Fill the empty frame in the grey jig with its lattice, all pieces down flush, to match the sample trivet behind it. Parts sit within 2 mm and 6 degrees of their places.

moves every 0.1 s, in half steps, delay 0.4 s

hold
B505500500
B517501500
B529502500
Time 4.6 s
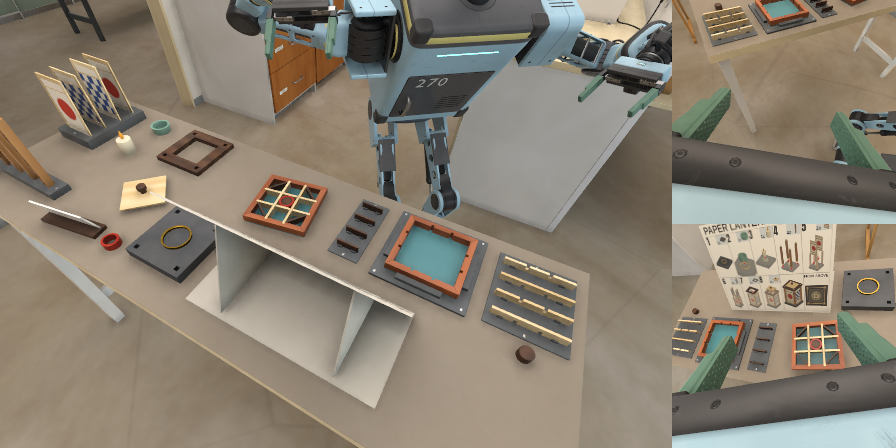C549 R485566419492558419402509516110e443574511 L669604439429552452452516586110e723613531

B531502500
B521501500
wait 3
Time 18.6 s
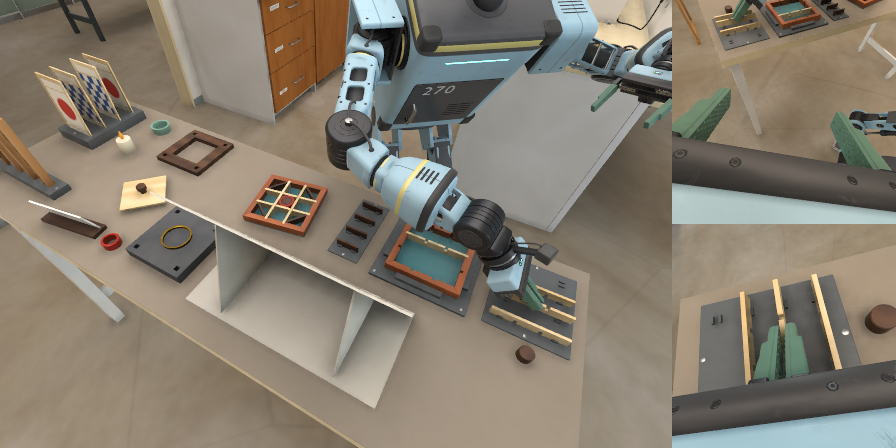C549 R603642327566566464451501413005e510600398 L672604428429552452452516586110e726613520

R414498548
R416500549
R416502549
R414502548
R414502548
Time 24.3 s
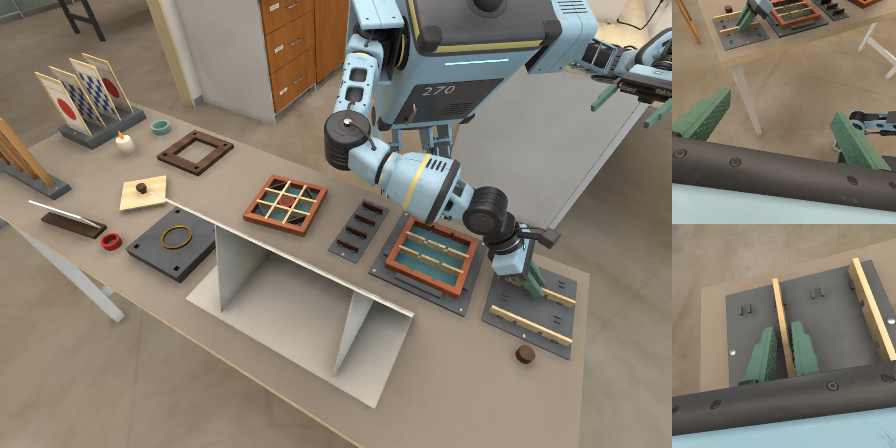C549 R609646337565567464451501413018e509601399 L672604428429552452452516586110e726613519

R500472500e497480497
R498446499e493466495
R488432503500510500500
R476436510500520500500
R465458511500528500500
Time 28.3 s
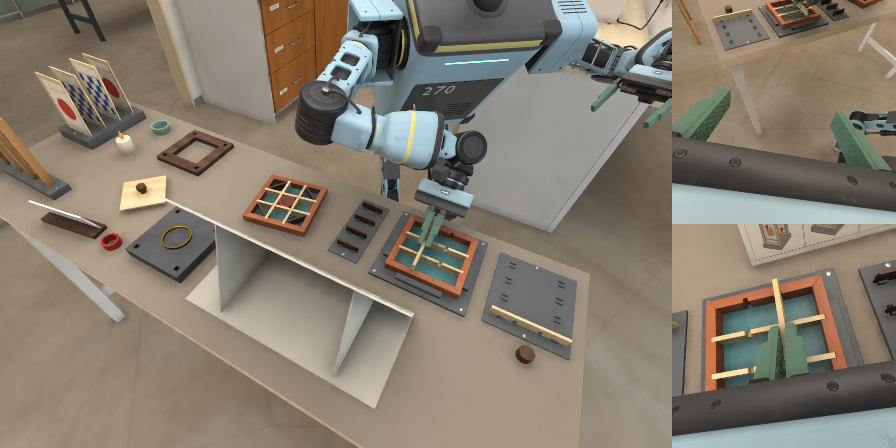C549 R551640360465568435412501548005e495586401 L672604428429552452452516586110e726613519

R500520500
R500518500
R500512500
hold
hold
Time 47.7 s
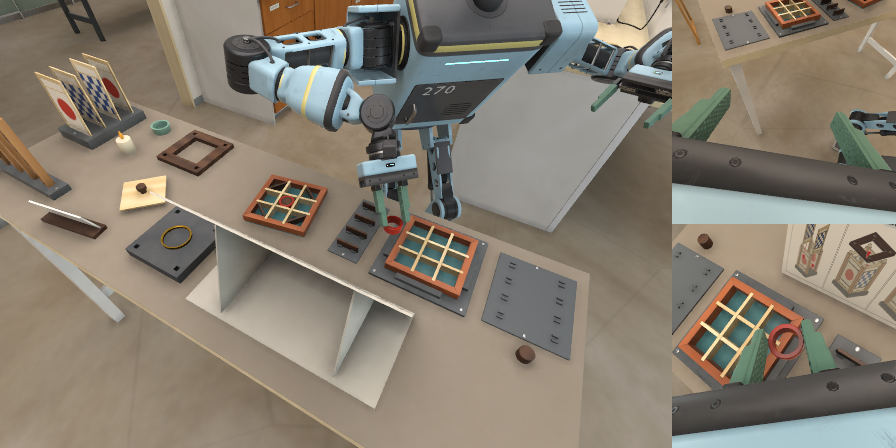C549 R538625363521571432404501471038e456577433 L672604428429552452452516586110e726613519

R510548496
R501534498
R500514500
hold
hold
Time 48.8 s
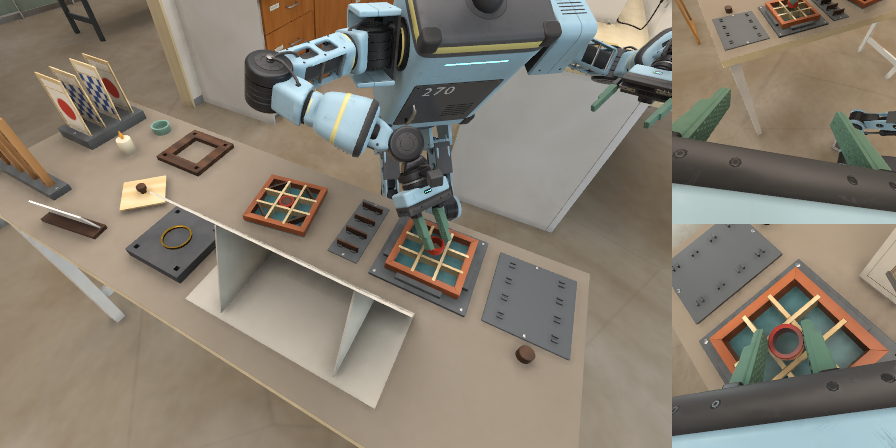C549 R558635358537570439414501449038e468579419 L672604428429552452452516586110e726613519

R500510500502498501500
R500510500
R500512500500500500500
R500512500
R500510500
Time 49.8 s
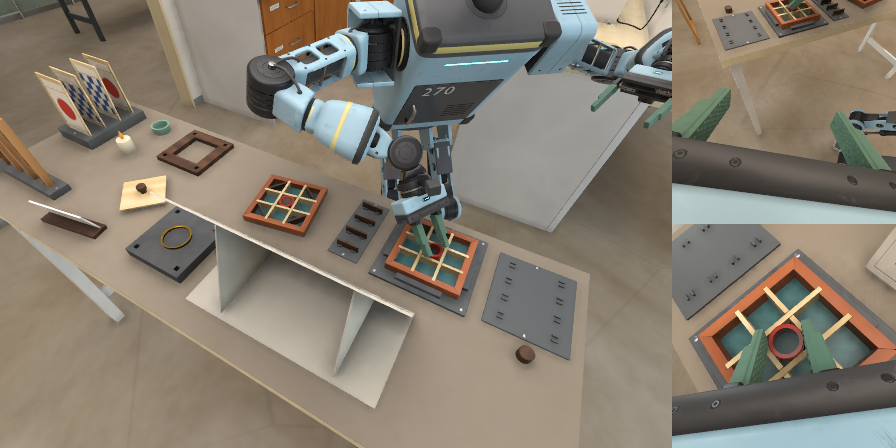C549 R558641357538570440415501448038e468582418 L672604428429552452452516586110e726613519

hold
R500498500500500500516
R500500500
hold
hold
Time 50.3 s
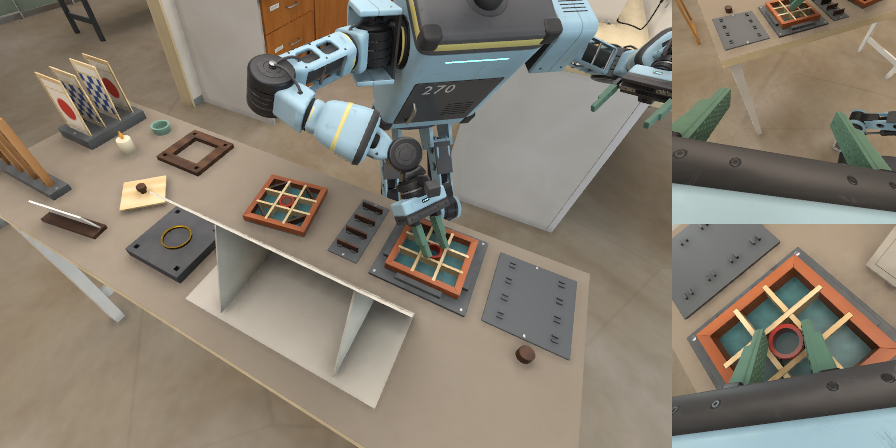C549 R558641357538571440415501448038e469581418 L672604428429552451452516586110e725613520

R500498500
R500478500
R499456502
R483450519500494500500
R465456537501486503500
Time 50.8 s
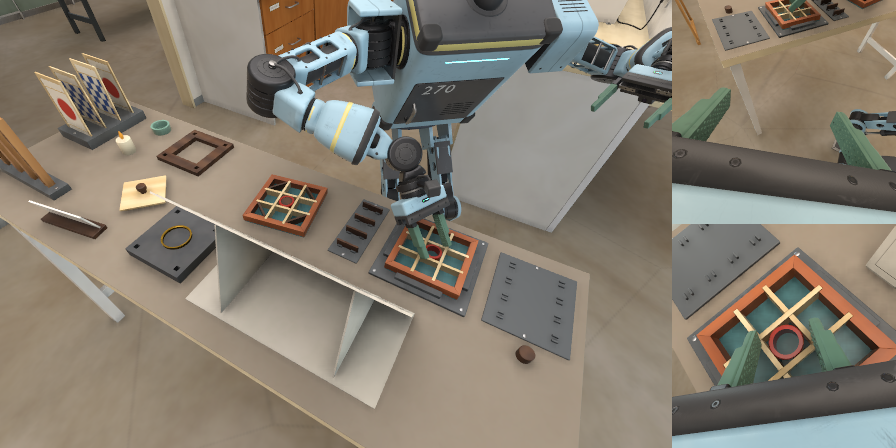C549 R558641357538571440415501448054e469581418 L672604428429552452452516586110e726613520

R451474555503480503500
R440494566504476502500
R431506564504474502500
R426506558501472503500
R424506557503472503500
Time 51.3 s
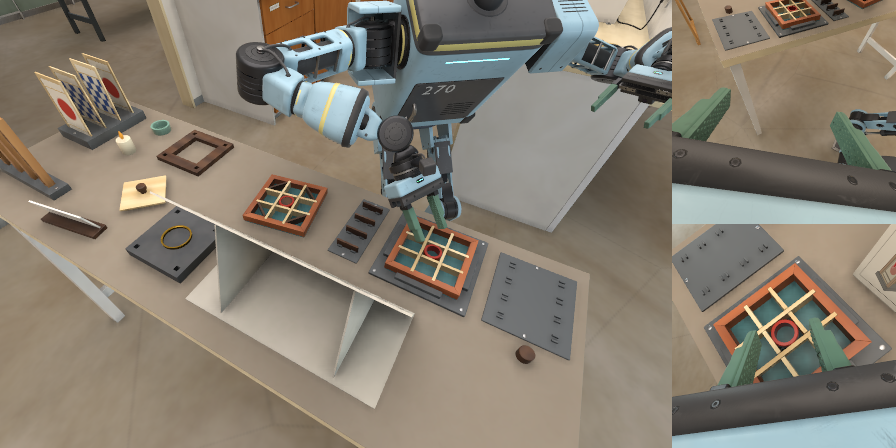C549 R553630363541571443418500442054e463577424 L672604428429552452452516586110e726613520

R424506557503474503500
R431504564503476503500e473534604
R441504573504476502500e480538604
R454506572502478501500e489534593
R465510563502482501500e496526576
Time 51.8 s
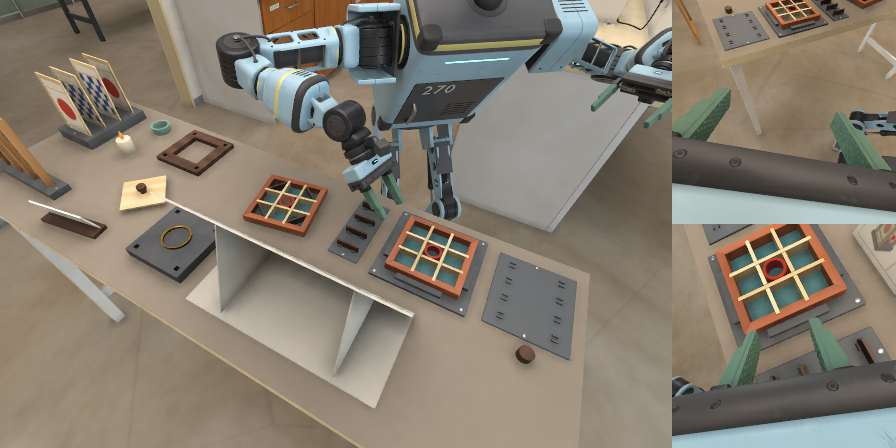C549 R536631378551573454433500426054e447582450 L672604428429552451452516586110e725613520

R479520545503490503500e501522548
R494524526501494503500e501512524
R500516511
hold
hold
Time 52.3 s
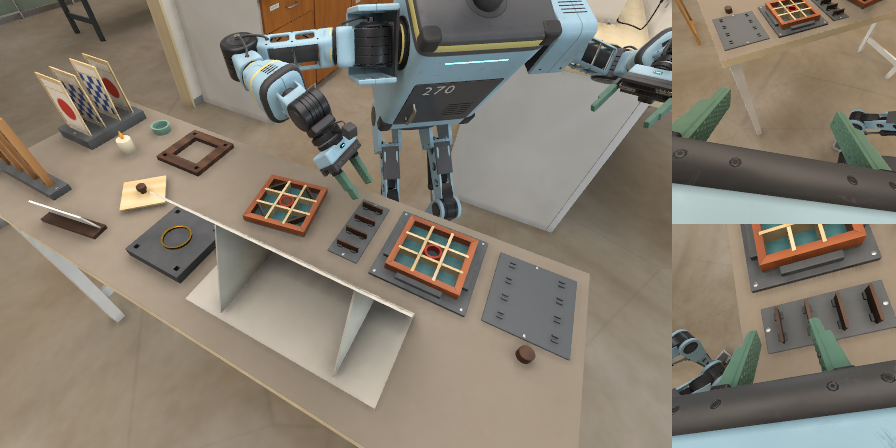C549 R520633397558575466450500413054e443591477 L672604428429552452452516586110e726613519

hold
R505506493500500500464
R509514489
R515518485
R518520484
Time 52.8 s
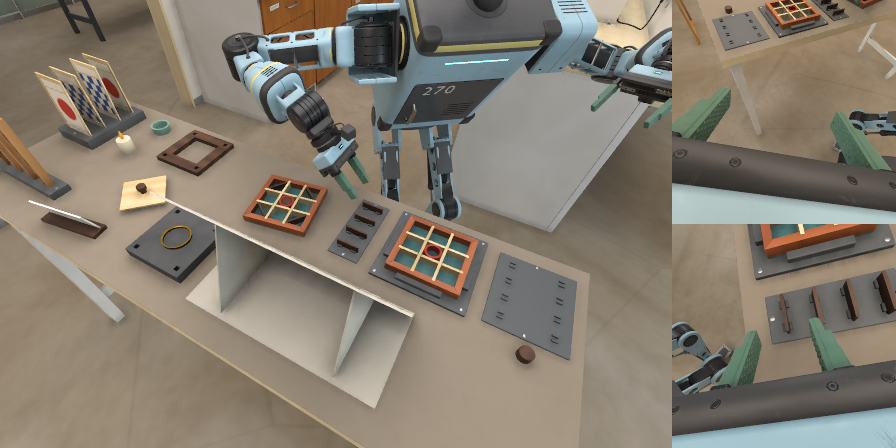C549 R520636400558575467451499413054e443593480 L672604428429552452452516586110e726613519

R520522483
R520524484
R518520488
R518518493
R516514498
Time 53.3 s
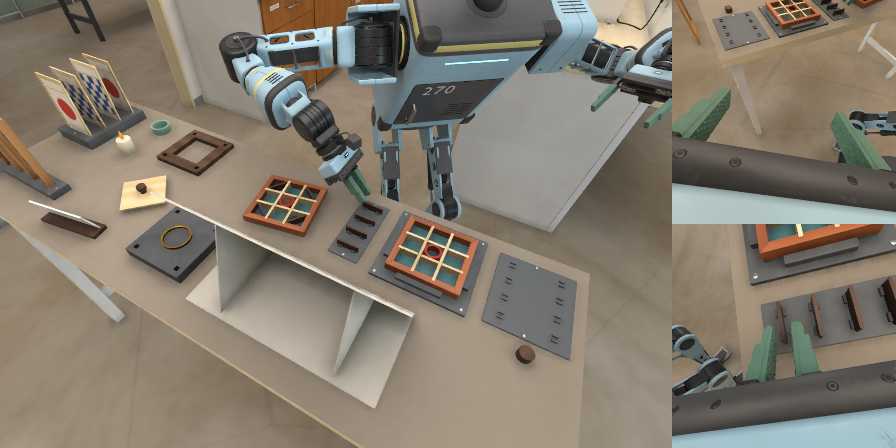C549 R523640396558575468452500413018e443590474 L672604428429552452452516586110e726613519

R513510501
R508504501
hold
R500500500
hold
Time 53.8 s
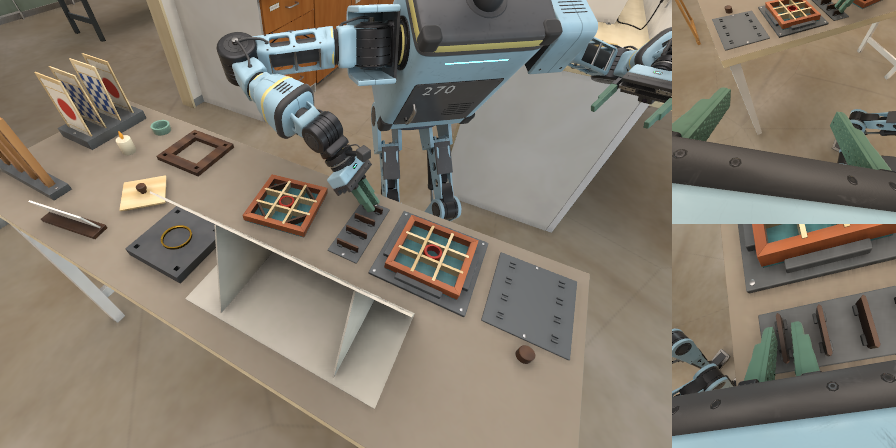C549 R528645394558575468452500413018e443588466 L672604428429552452452516586110e726613519

R500500500500500500482
R500500500
hold
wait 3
R499496497
R494478489
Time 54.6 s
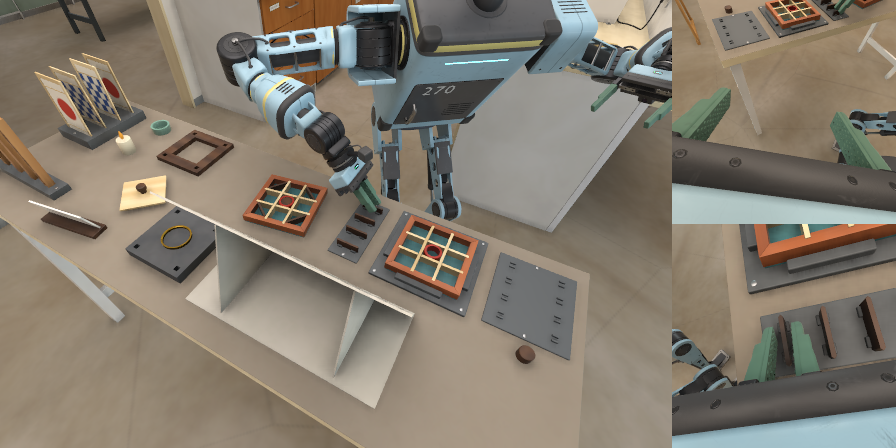C549 R529645394558575468452500413012e443588465 L672604428429552452452516586110e726613519

R492456479
R498434473498496499500
R516430483500486500500
R533452490500476500500
R545478495500470500500
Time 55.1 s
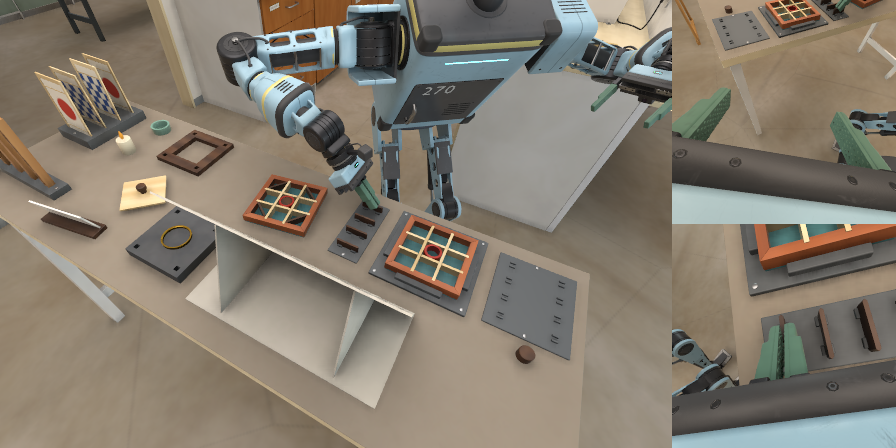C549 R529644394558575468452501412004e443588465 L672604428429552451452516586110e726613519

R545494486500468500500
R541500476500466500500
R540500471500466500500e531470426 Le500500500
R538498471500466500500
R536498472500466500500
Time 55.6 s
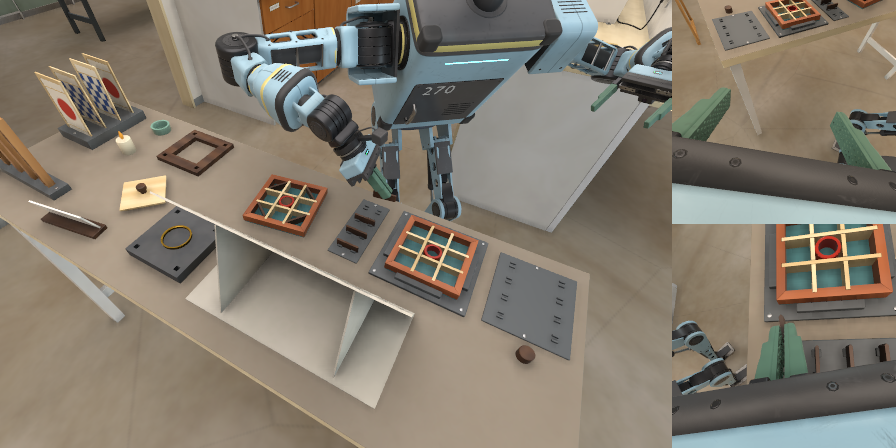C549 R534630389562575477466500406004e445584456 L672604428429552451452516586110e726613519

R538500473500466500500
R538500473500466500500
R535500474500468500500
R532510476500472500500
R525522482498478499500
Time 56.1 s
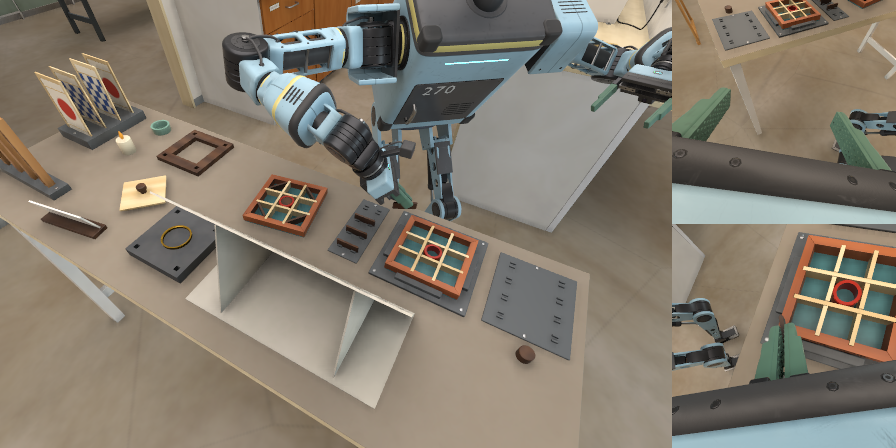C549 R546630381566575501501500400004e454577436 L672604428429552452452516586110e726613519

R513530490498488499500
R503532497e508506491
R500522500
hold
hold
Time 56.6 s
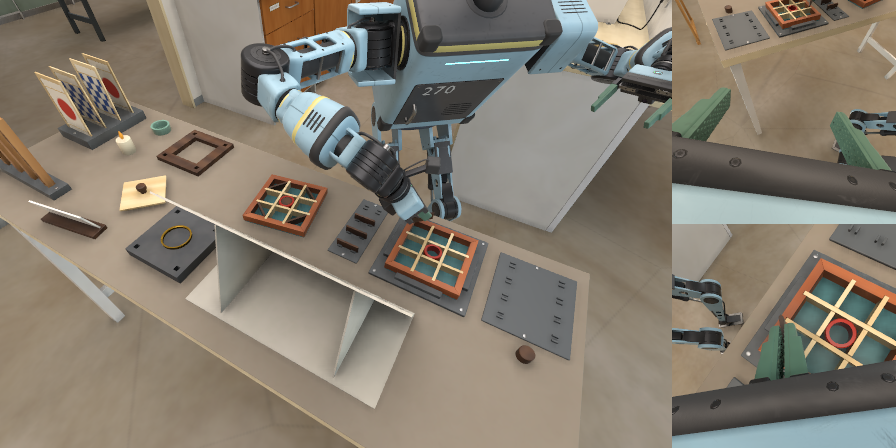C549 R555633375564575518527499404004e466577421 L672604428429552452452516586110e726613519

R498500499502500501500
hold
R500500500
hold
R500504500
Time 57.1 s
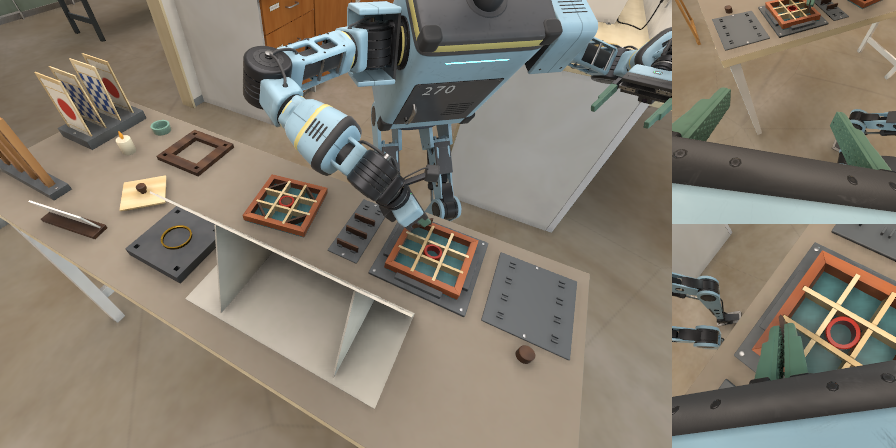C549 R555637375564575518528499404004e467578419 L672604428429552452452516586110e726613519

R501510498499500497500
R501510498
R498508499
R498508499
R500510500
R502514501
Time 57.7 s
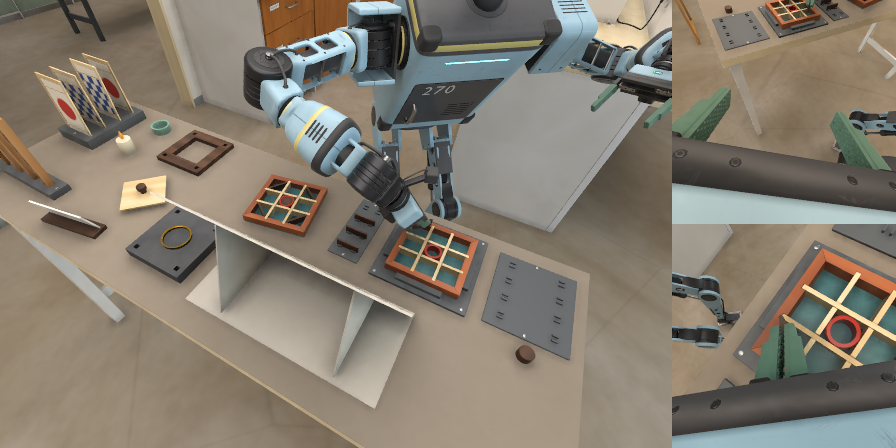C549 R555638375564575518528499404004e467578419 L672604428429552452452516586110e726613519

R499518502
R500520500
R500518500
R500510500
hold
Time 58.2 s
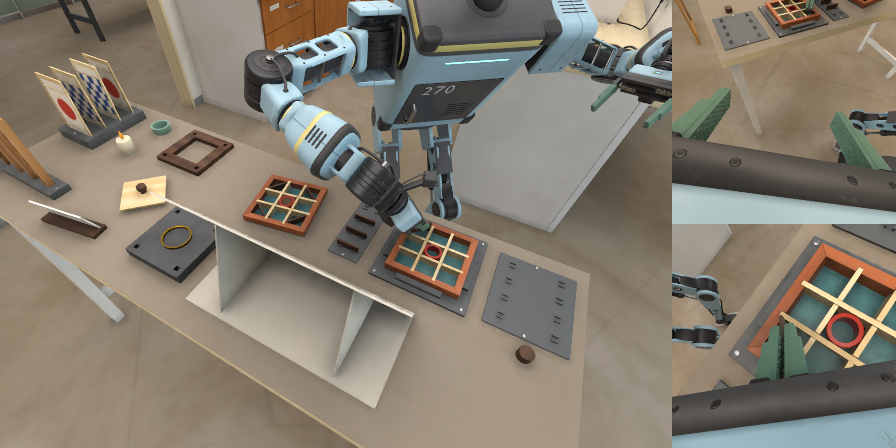C549 R555640375564575518528499404004e468579419 L672604428429552451452516586110e726613519

hold
R498502499500500500510
R498502499500500500508
R500502500
hold
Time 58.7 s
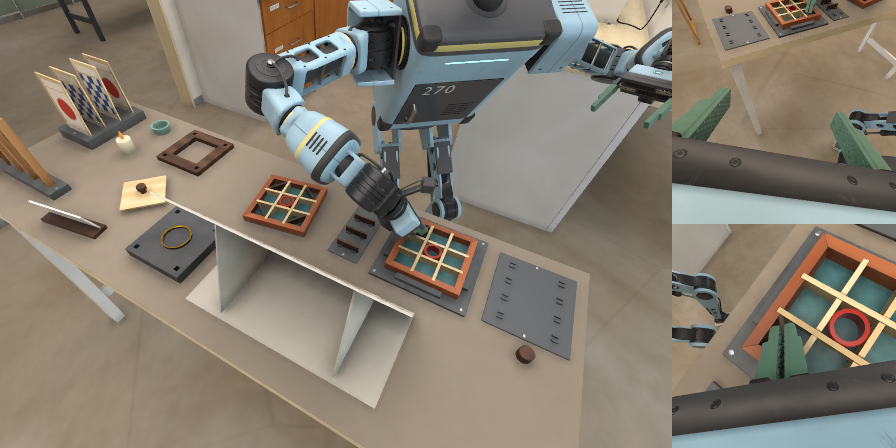C549 R555644375564575518528499404004e468581419 L672604428429552451452516586110e726613519

R502496501
R500474500
R497452501500502500500
R482450507500512500500
R463460515501522498500e456482549
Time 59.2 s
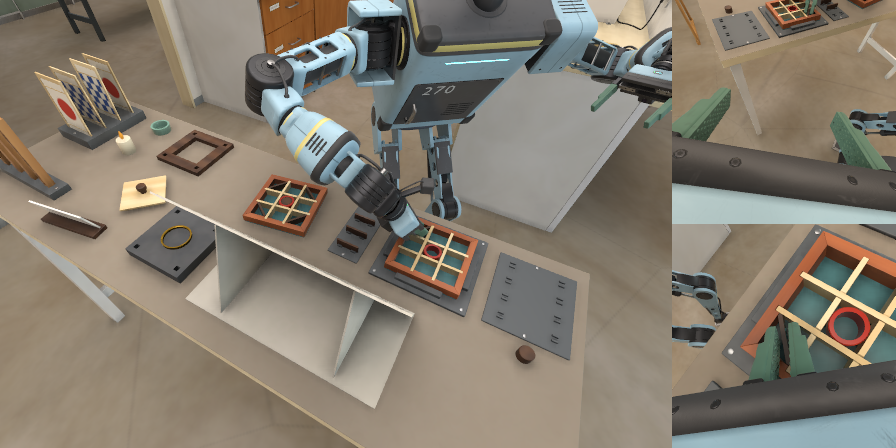C549 R554644375564575518528499404012e468581419 L672604428429552452452516586110e726613519

R448478519501530498500
R443496522499532497500
R440504523499534497500
R439506522501534498500
R440504523501534498500
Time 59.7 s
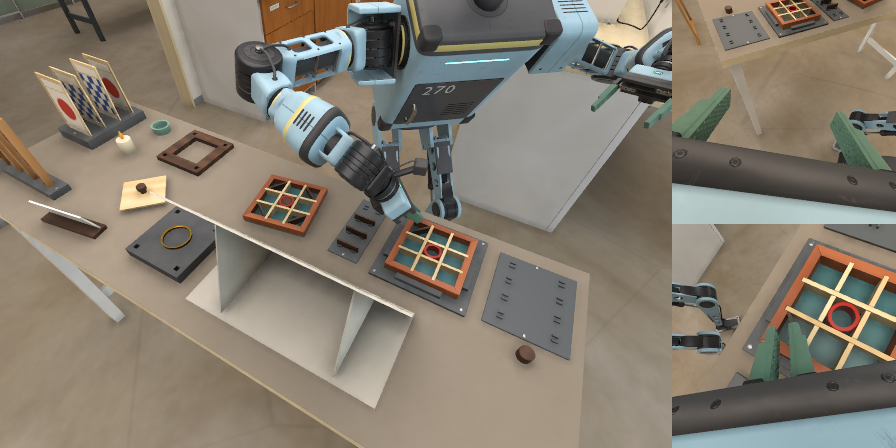C549 R549633377566574510516499401012e462577425 L672604428429552452452516586110e726613519

R440506523501534498500
R440506523501534498500
R441506521501532498500
R446504520501530498500e485528581
R454508517501528498500e491528568
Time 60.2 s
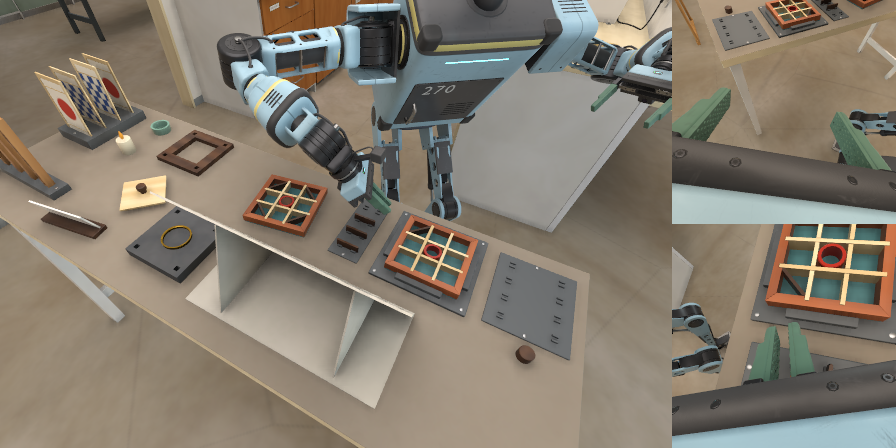C549 R532634383568573488483499401012e449581447 L672604428429552452452516586110e726613520

R474520504500522500500
R499532493500516500500
R516534487500508500500
R523532486
R523526486
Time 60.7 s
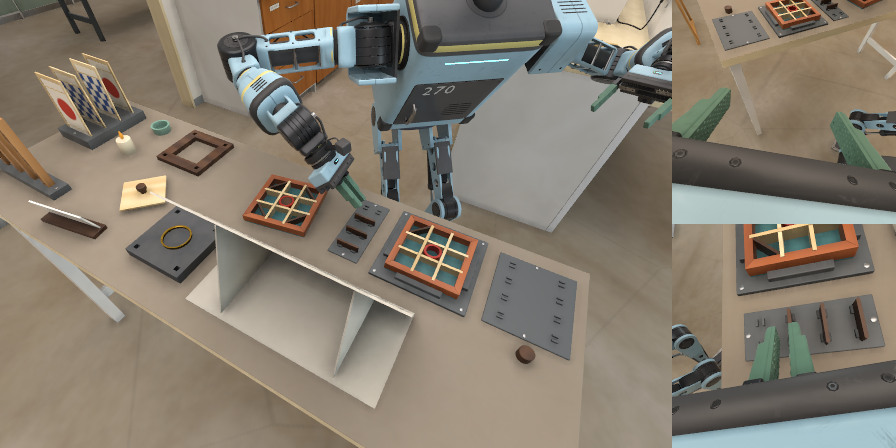C549 R518636388563571469456500410012e443589469 L672604428429552452452516586110e726613519

R519520491
R509510495
hold
R500500500
hold
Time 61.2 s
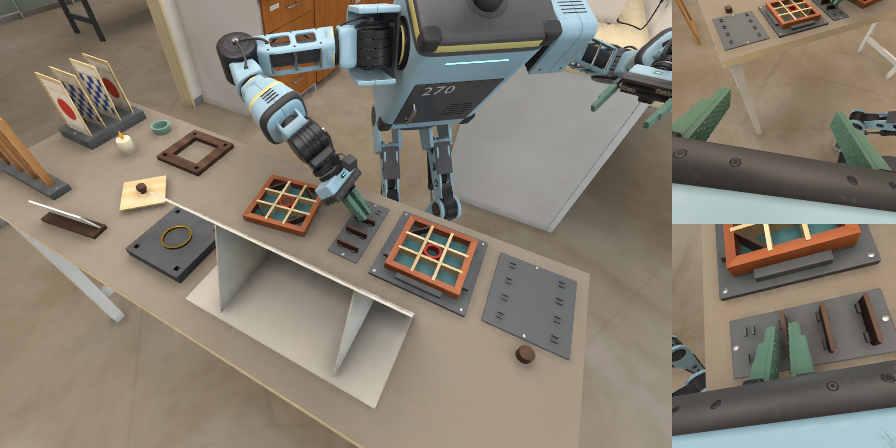C549 R523645385561572466451500413012e444587464 L672604428429552452452516586110e726613519

R500500500500500500488
R500500500
hold
hold
R500496500
R500474500
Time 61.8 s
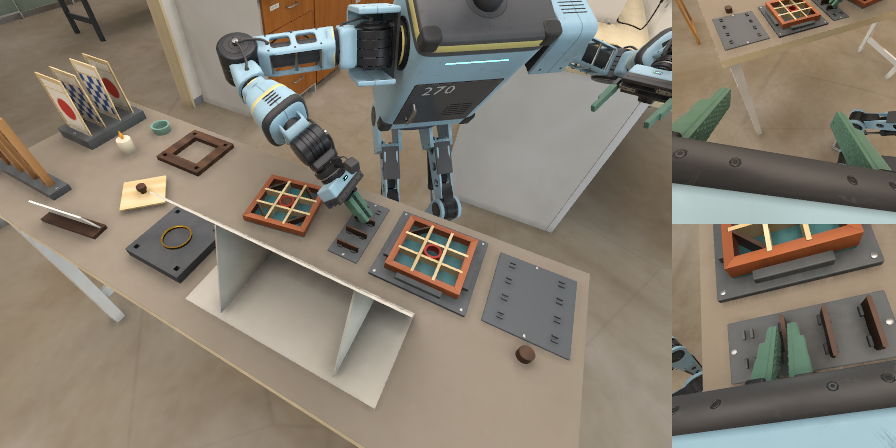C549 R523645384561571466451500413004e444587462 L672604428429552452452516586110e726613519

R502450496
R512434488500496500500
R525432476500488500500
R542456457500476500500
R555484443500468500500
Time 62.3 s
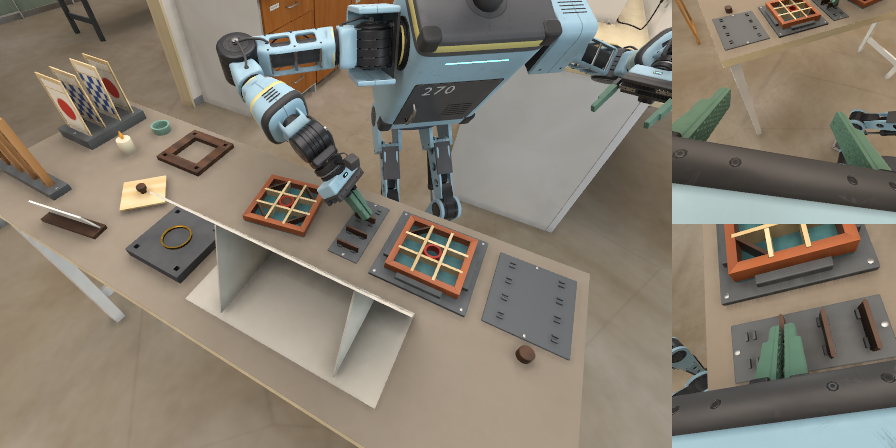C549 R523641384561571466451500413004e444587463 L672604428429552452452516586110e726613519

R561498437500466500500e544464391 Le500498500
R561500437498468499500
R559498438498468499500
R558500440500466500500
R559500438500466500500
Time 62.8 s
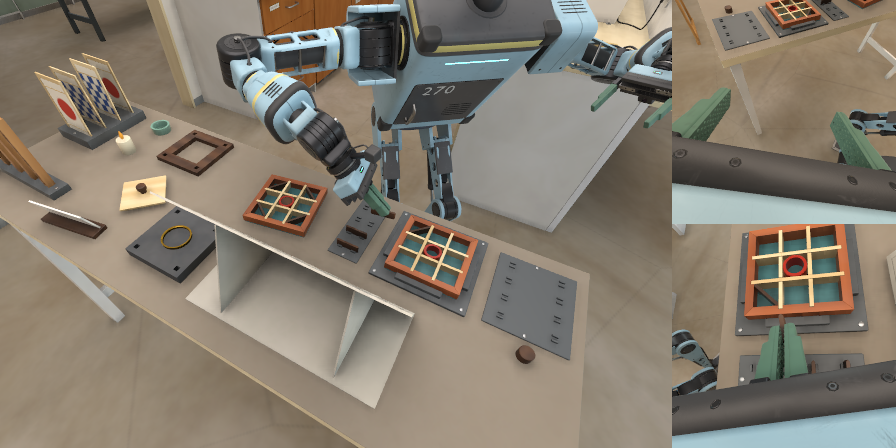C549 R534630374566572479469500405004e448582449 L672604428429552452452516586110e726613519

R559500438498466499500
R557500437498468499500
R554500440500470500500e598508427
R547510450500474500500e596508438
R535522463497480501500e577518457
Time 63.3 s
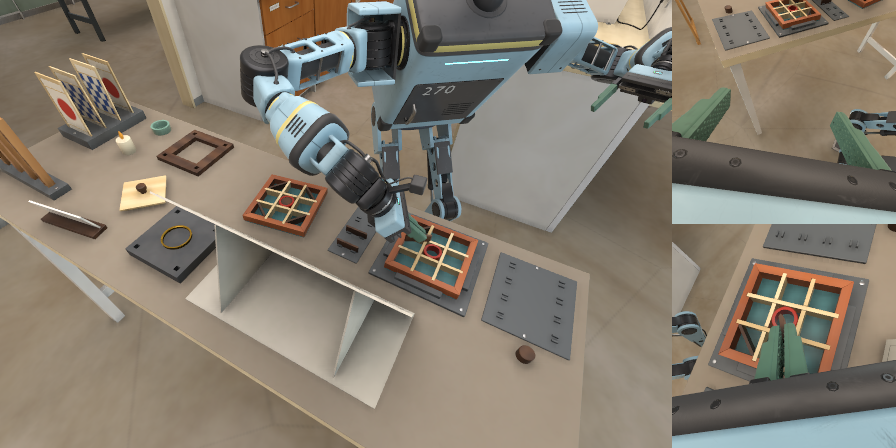C549 R550630357570571501501500400004e466578421 L672604428430552452452516586110e726613519

R518530477497488501500e546524478
R505534493e520518489
R498522499
hold
hold
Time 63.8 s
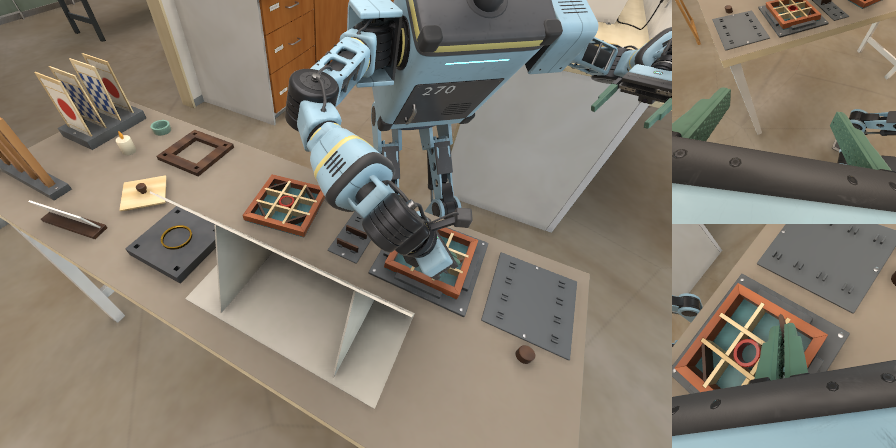C549 R563633344568571518526500403004e490581403 L672604428430552452452516586110e726613519

hold
R502504501
R504508502502500501500
R502510501
R501508498
R500508500
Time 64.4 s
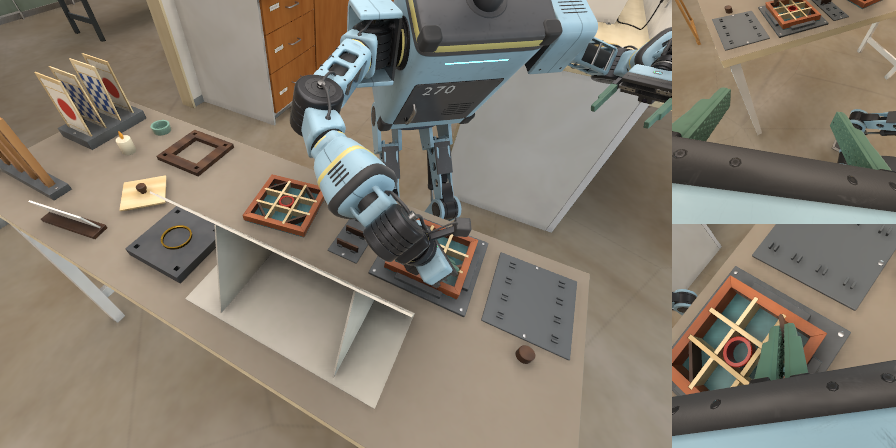C549 R563637344567572518527499404004e493584402 L672604428429552452452516586110e726613519

R500510500
R498514499
R500518500
R500518500
R500518500
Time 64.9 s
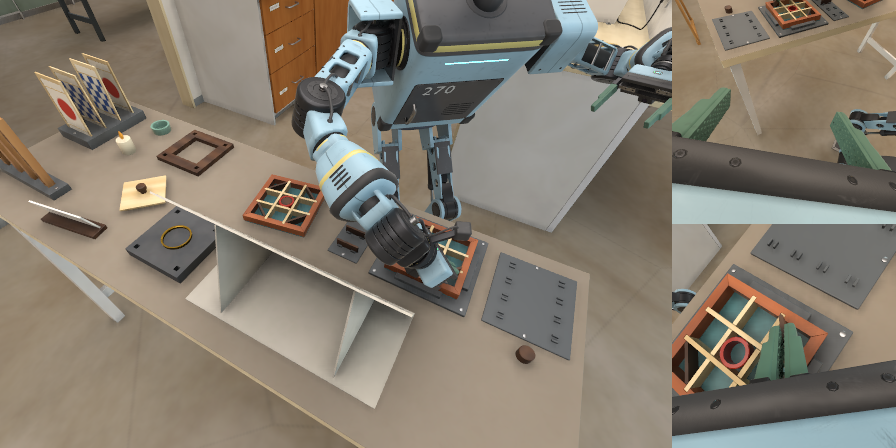C549 R563639344567572519527500404004e494585402 L672604428429552452452516586110e726613519

hold
R500504500
hold
hold
R500502500500500500510
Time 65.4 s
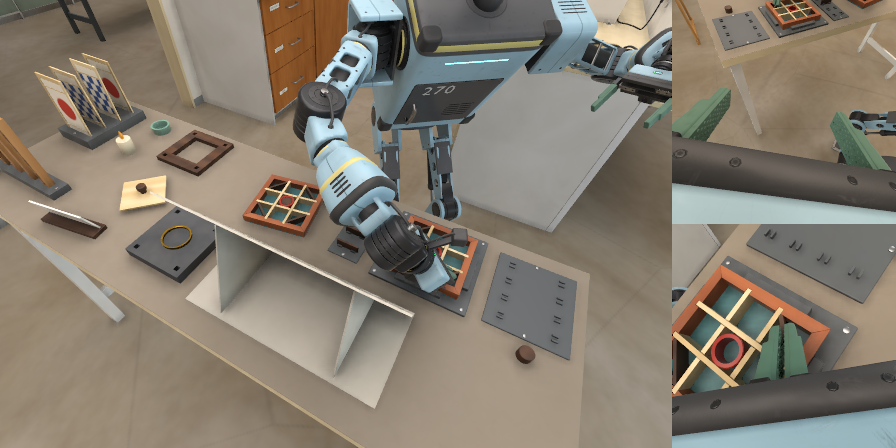C549 R563644344567572519527500404004e494587402 L672604428429552452452516586110e726613519

R500502500500500500508
hold
hold
R500486500
R500460500
R486448507500506500500
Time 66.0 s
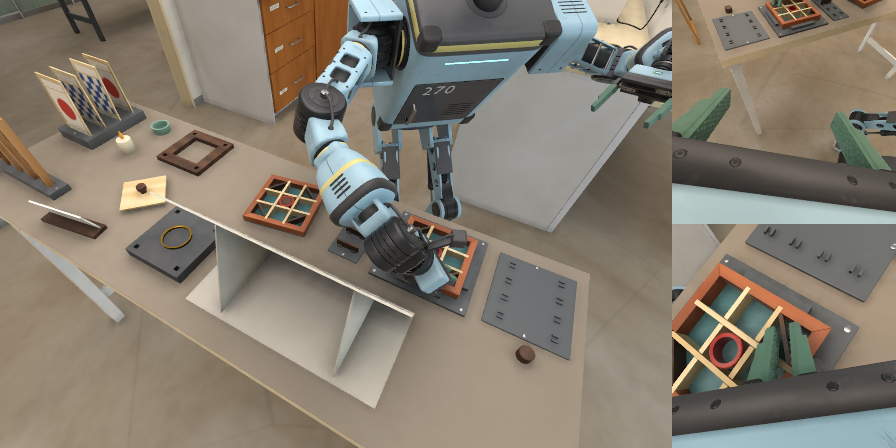C549 R563644344567572519526500404012e494588402 L672604428429552452452516586110e726613519

R463454526500516500500
R440470540500524500500
R425488549500530500500e393480574
R421500553500532500500e398486583
R420504555501534498500e405492590
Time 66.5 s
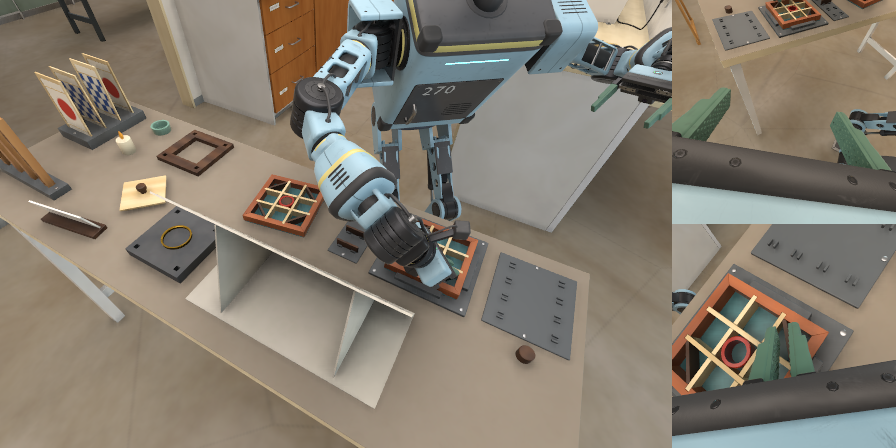C549 R563639344567572518526500403012e491584403 L672604428429552452452516586110e726613519

R419504557501534498500
R418504556502532501500
R418504554502532501500
R419506553500534500500
R424504552500532500500
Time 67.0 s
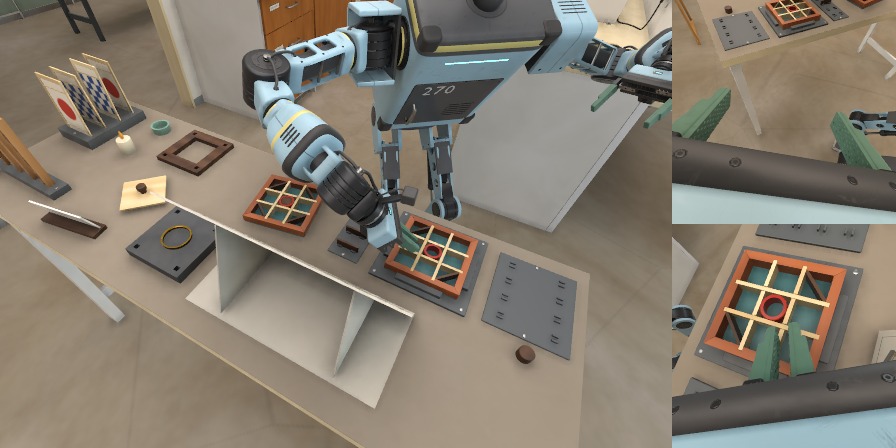C549 R543634357570572497497500400012e464579423 L672604428429552452452516586110e726613519

R427504549502528501500
R445512538502524501500
R473526519500520500500
R499534502500512500500
R519534491
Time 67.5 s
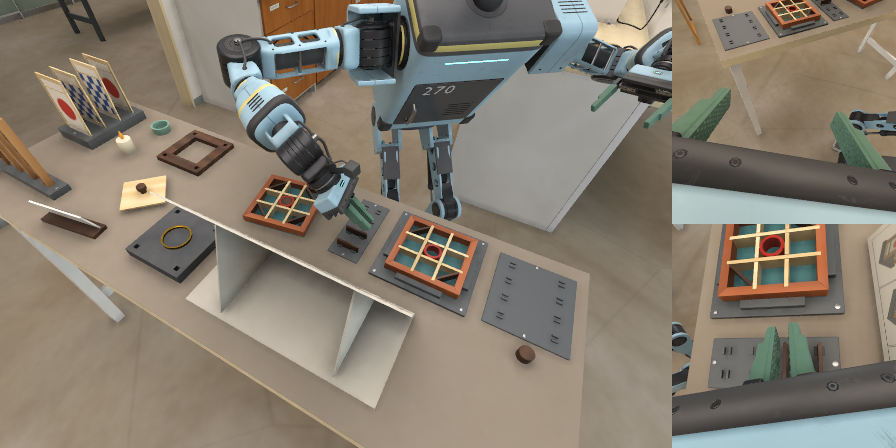C549 R520635372566571476465500406012e447583452 L672604428429552452452516586110e726613519

R525530487
R521524487
R514516493500502500500
hold
hold
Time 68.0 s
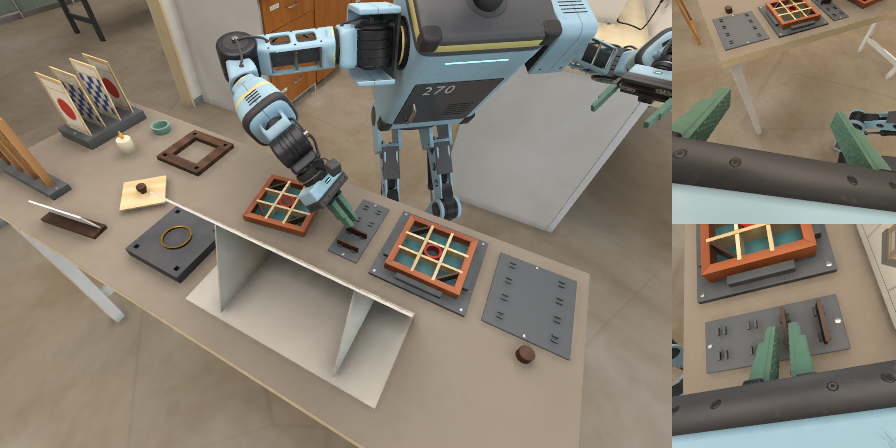C549 R515641376561571466452500412012e444586461 L672604428429552451452516586110e726613520

R500500500
hold
R500500500500500500488
hold
hold
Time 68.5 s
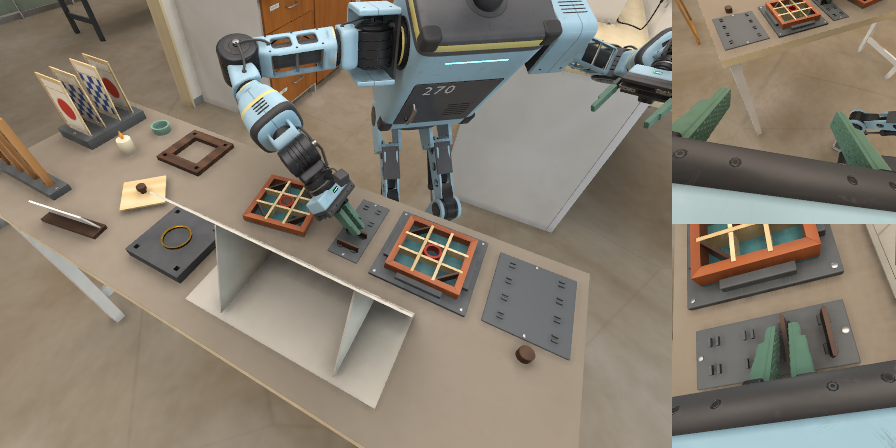C549 R518645374561572466451500413012e445585457 L672604428429552452452516586110e726613519

hold
R500484500
R501456498
R508436492500506500500
R518432484502516501500
R529450473502526501500
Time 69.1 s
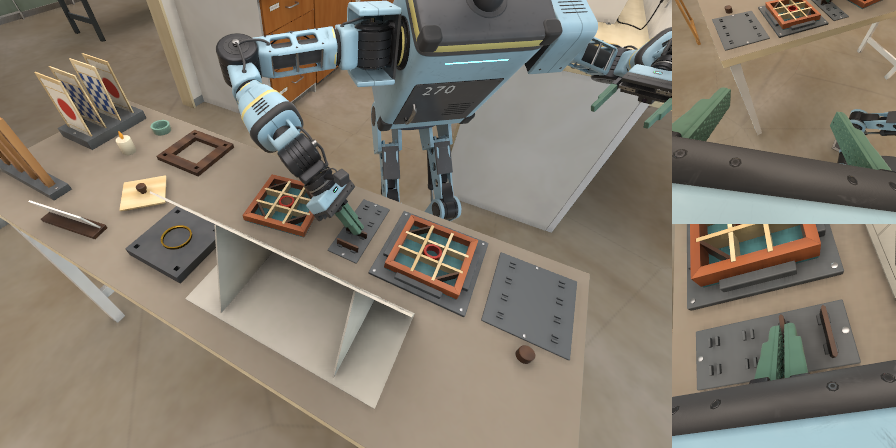C549 R518645374561572466451500413004e445585457 L672604428429552452452516586110e726613519

R536476465500532500500
R542494463500536500500
R542500461500538500500e521480446 Le500502500
R540500463500540500500
R540498463498540499500
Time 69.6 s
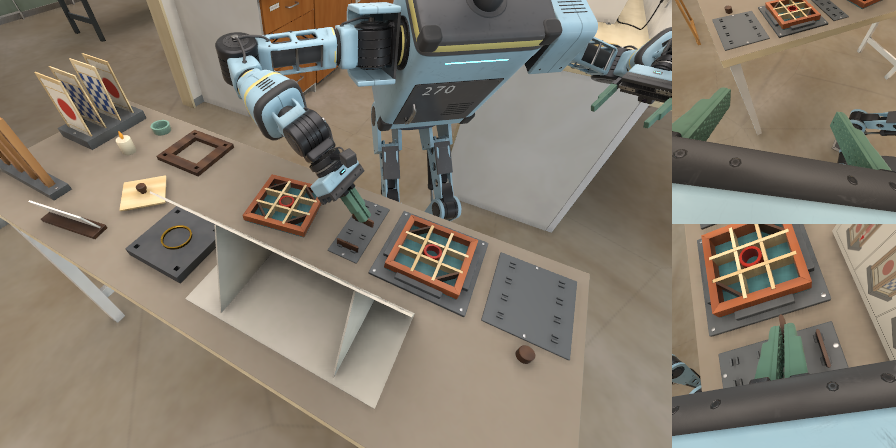C549 R521631371557572460441501419004e446584455 L672604428429552451452516586110e726613519

R539500464498538499500
R539498464500538500500
R537504468500538500500
R534514471500534500500
R522524479500524500500
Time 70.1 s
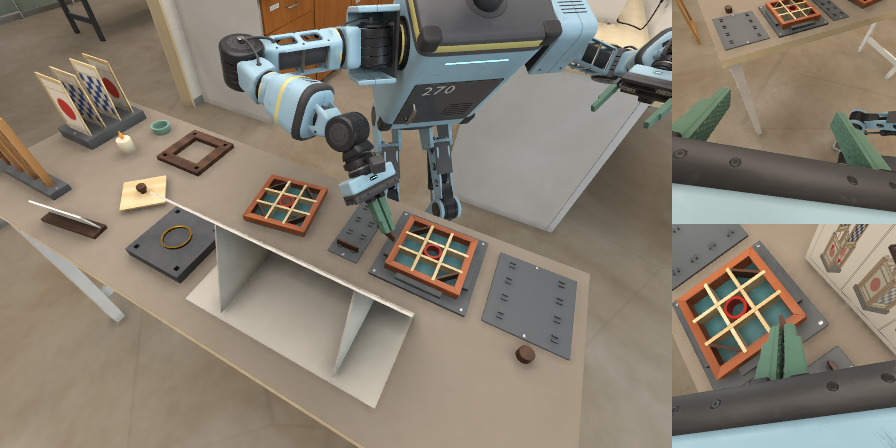C549 R533630361539572443417501444004e452579440 L672604428429552452452516586110e726613519

R510534491e522504474
R503530499
R500514500
hold
hold
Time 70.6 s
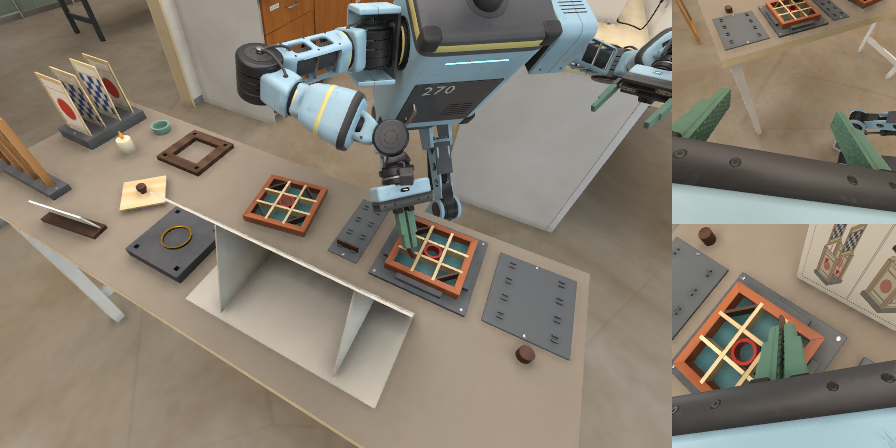C549 R542632353522572434405501470004e463578423 L672604428429552452452516586110e726613519

R497504501498500499500
R497508501
R498508499
R500508500
R500508500
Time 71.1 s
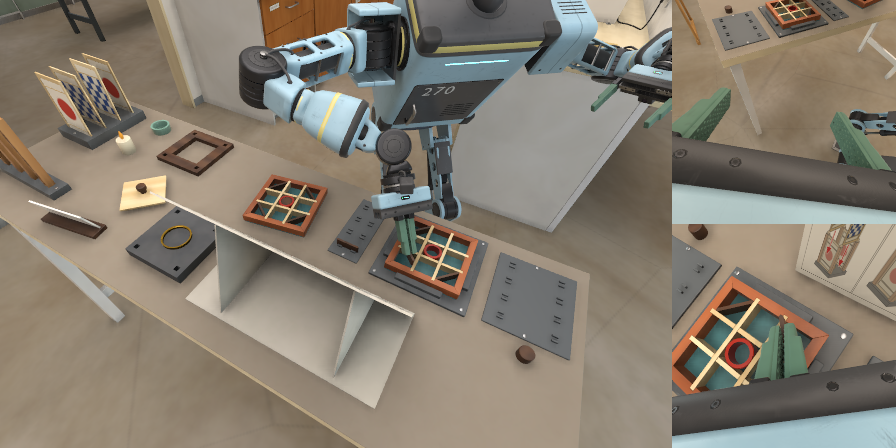C549 R543637353520572434404501472004e464579422 L672604428429552452452516586110e726613519

R500510500
R500514500
R500516500
R500518500
R500518500
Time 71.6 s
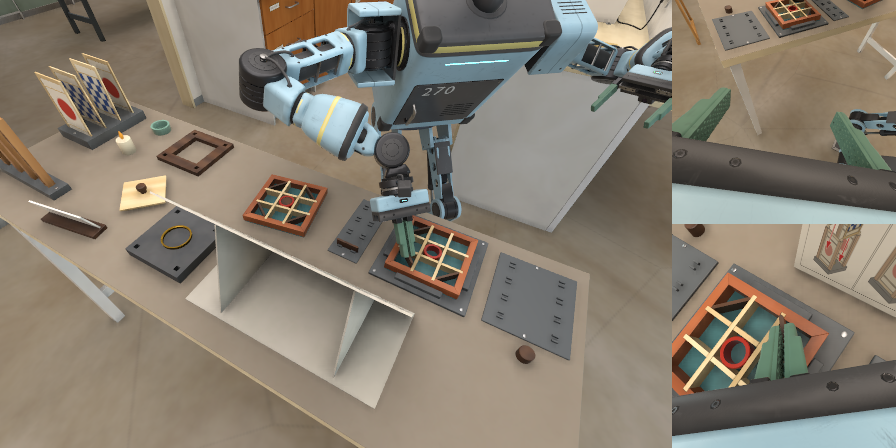C549 R542639353520572433404501472004e464580422 L672604428429552452452516586110e726613519

hold
R500504500
hold
hold
R500504500501500498510
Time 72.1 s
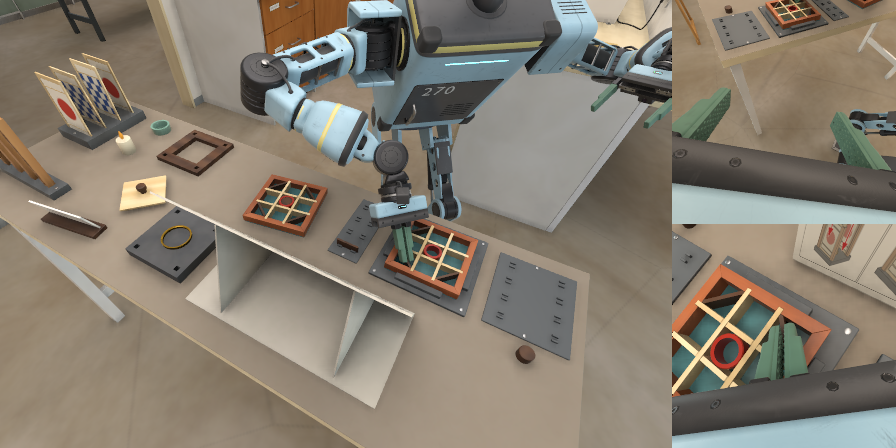C549 R542644353520572433404501472004e465582422 L672604428429552452452516586110e726613519

R500504500500500500508
R500504500500500500500
hold
R500486500
R500462500
R490448504500494500500e482476521
R471452512500484500500e464478543
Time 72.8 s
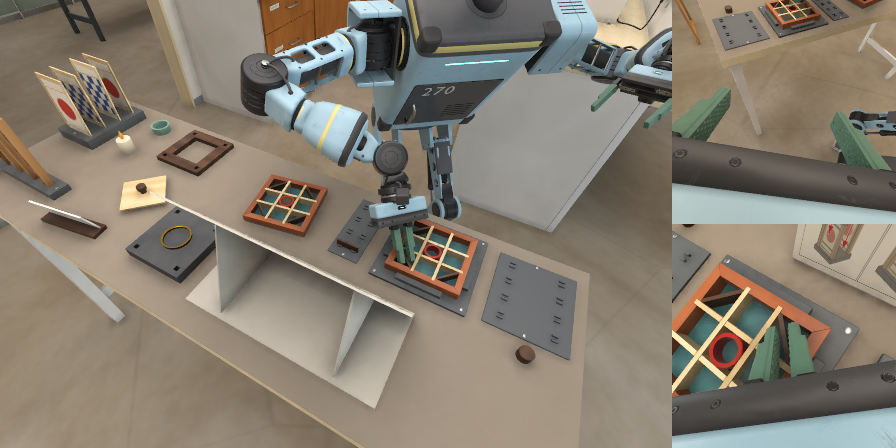C549 R542644353520572433404502472012e465582422 L672604428429552452452516586110e726613519

R455470518500474500500e453490560
R445492522500468500500
R442502525500466500500
R441506527500466500500
R443504526500466500500
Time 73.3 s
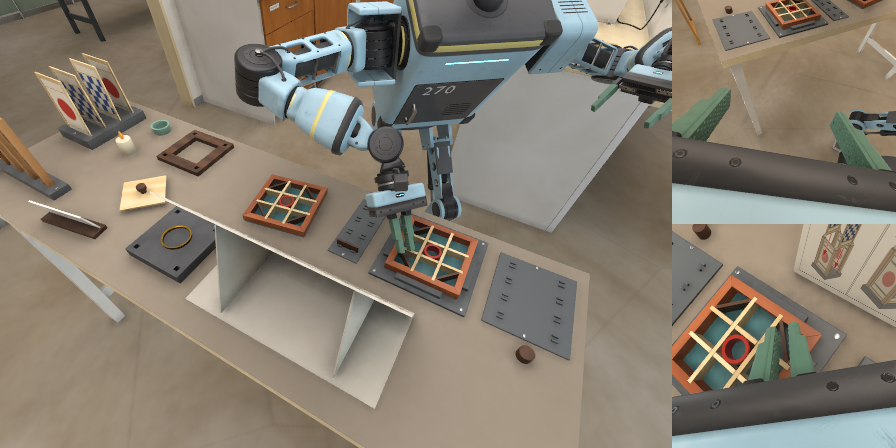C549 R540635354524572434406502467012e460579427 L672604428429552451452516586110e726613519

R443504526500466500500
R444504524500464500500
R444504524499466502500
R446506525499466502500
R450506525500468500500
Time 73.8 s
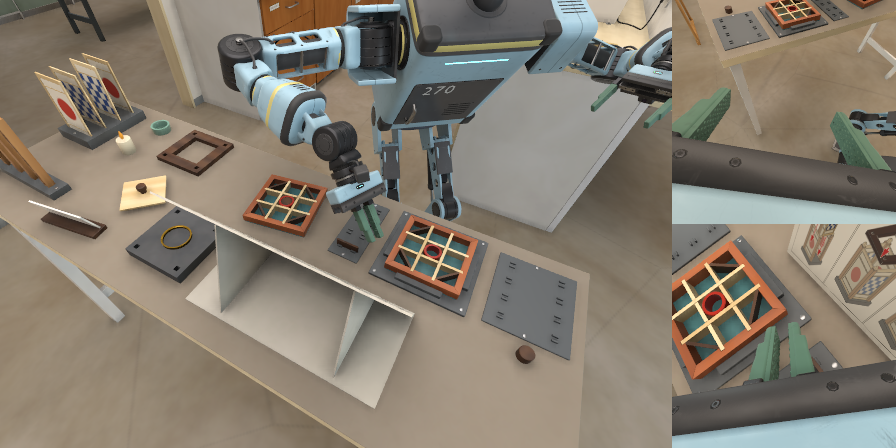C549 R524634361543571444420501440012e449582447 L672604428429552451452516586110e726613519

R464510517500474500500
R490524504500480500500
R509534493500486500500
R521534487500492500500
R523528486
